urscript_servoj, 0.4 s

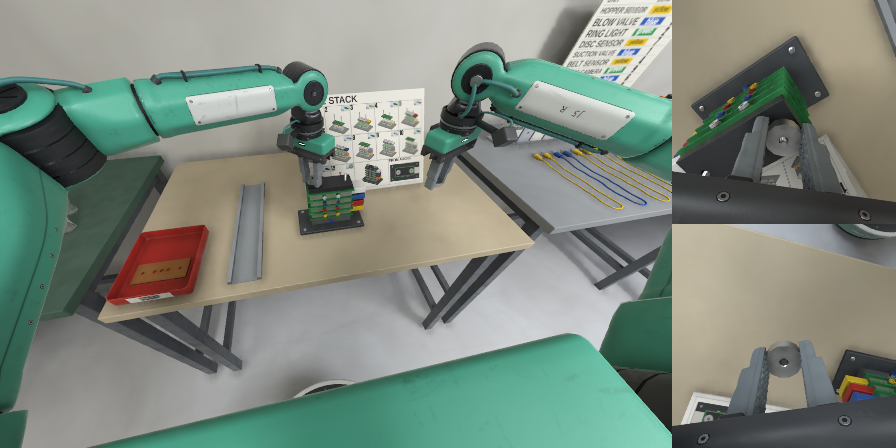R joints 107 62 -90 114 -76 101 -151, 502 -318 191, 0 0 -100, -41 91 0, 26. L joints 105 9 -97 79 105 -89 27, 609 -47 156, 0 1 -100, 68 74 0, 26. Torso joints 528. Base. Camera 133 -16 499, 67 -13 -73, -19 -98 0
servoj([1.8708, 1.0891, -1.5687, 1.9918, -1.3328, 1.7562, -2.6360]) # right
rq_move(195) # right
servoj([1.8384, 0.1544, -1.6938, 1.3825, 1.8398, -1.5464, 0.4659]) # left
rq_move(195) # left
set_torso([0.528])
set_base([0.000, 0.000, 0.0000])

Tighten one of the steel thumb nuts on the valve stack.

servoj([1.8696, 1.0911, -1.5692, 1.9929, -1.3339, 1.7548, -2.6371]) # right
rq_move(254) # right
servoj([1.7922, 0.1531, -1.6295, 1.3794, 1.7846, -1.5879, -0.4385]) # left
rq_move(255) # left
set_torso([0.529])
set_base([0.000, 0.000, -0.0002])
